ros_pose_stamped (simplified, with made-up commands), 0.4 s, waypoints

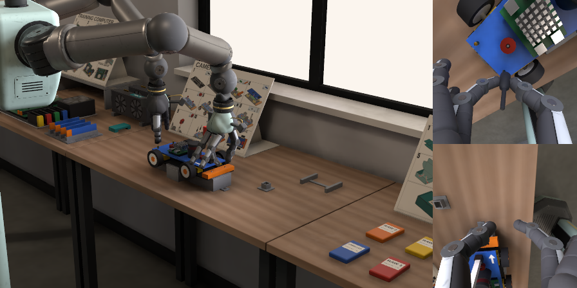R 531 -355 928, 0 0 -100, -97 -26 0, 25, tips 0 -22 144, 23 102 129, 0 21 147, -23 101 131. L 482 7 902, 2 4 -100, -47 -88 -5, 9, tips 0 14 144, 23 -82 144, 0 -13 146, -23 -77 145. Base. Camera -363 -1998 1623, 44 83 -33, 88 -47 0
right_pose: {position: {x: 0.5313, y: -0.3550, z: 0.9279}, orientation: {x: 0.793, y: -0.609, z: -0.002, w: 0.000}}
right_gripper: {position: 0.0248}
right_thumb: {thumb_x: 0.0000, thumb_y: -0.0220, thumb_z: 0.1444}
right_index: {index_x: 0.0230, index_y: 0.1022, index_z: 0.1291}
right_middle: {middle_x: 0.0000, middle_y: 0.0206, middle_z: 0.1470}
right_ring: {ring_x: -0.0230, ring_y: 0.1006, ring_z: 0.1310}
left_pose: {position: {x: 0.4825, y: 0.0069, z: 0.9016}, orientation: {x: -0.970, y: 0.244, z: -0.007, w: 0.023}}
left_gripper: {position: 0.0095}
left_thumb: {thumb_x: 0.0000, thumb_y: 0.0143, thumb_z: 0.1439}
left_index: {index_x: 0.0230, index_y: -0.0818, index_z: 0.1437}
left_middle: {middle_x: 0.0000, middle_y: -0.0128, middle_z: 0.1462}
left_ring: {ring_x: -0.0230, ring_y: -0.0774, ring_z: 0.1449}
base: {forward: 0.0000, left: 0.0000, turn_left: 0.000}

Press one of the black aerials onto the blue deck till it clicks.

right_pose: {position: {x: 0.5313, y: -0.3554, z: 0.9278}, orientation: {x: 0.793, y: -0.609, z: -0.002, w: 0.000}}
right_gripper: {position: 0.0254}
right_thumb: {thumb_x: 0.0000, thumb_y: -0.0217, thumb_z: 0.1447}
right_index: {index_x: 0.0230, index_y: 0.1027, index_z: 0.1292}
right_middle: {middle_x: 0.0000, middle_y: 0.0205, middle_z: 0.1471}
right_ring: {ring_x: -0.0230, ring_y: 0.1030, ring_z: 0.1287}
left_pose: {position: {x: 0.4827, y: 0.0084, z: 0.9010}, orientation: {x: -0.970, y: 0.243, z: -0.007, w: 0.023}}
left_gripper: {position: 0.0000}
left_thumb: {thumb_x: 0.0000, thumb_y: -0.0156, thumb_z: 0.1259}
left_index: {index_x: 0.0230, index_y: -0.0814, index_z: 0.1439}
left_middle: {middle_x: 0.0000, middle_y: 0.0321, middle_z: 0.1122}
left_ring: {ring_x: -0.0230, ring_y: -0.0782, ring_z: 0.1448}
base: {forward: -0.0001, left: 0.0000, turn_left: 0.000}
